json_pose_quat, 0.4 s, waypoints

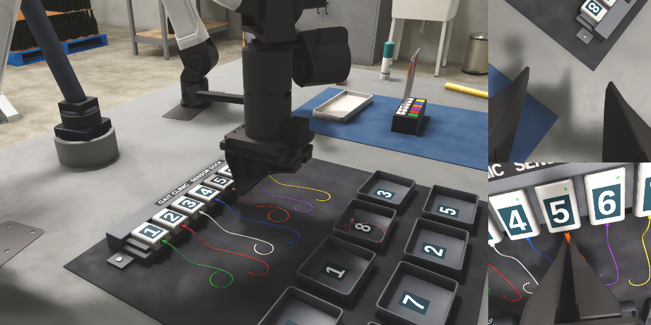R 310 -58 27, 3 -1 -100, 21 98 0, 3. L 286 195 127, 19 -60 -77, -96 -29 -1, 75. Camera 494 -520 324, -32 83 -46, 94 35 -1
{"right": {"position": [0.310, -0.058, 0.027], "rotation": [0.014, 0.105, 0.994, -0.003], "gripper": 0.003}, "left": {"position": [0.286, 0.195, 0.127], "rotation": [0.196, 0.755, -0.563, 0.273], "gripper": 0.075}}

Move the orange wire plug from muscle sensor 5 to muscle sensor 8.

{"right": {"position": [0.332, -0.057, 0.029], "gripper": 0.000}}
